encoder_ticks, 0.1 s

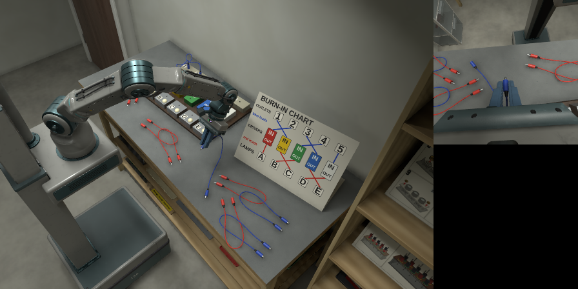R joints 57 52 35 85 -40 84 -7, 434 -331 126, -50 1 -87, 3 100 -1, 11. Torso joints 540. Base. Camera -138 -1042 1164, 44 49 -75, 74 -67 -1
2692,2639,2451,3017,1598,2999,1963,11,540,0,0,2048

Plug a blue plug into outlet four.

2683,2610,2475,3001,1675,2956,2062,0,540,0,0,2048
